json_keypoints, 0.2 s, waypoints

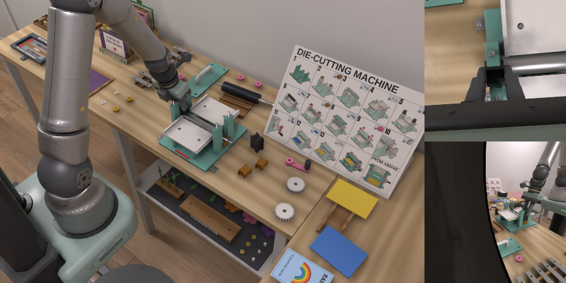R 484 79 103, 26 0 -97, 0 -100 0, 24. Camera -168 -634 981, 50 45 -74, 63 -78 -5
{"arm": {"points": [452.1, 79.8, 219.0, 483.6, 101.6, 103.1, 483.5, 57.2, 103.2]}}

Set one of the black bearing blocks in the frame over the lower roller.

{"arm": {"points": [453.1, 79.1, 214.6, 483.6, 97.3, 98.6, 483.8, 61.3, 98.6]}}
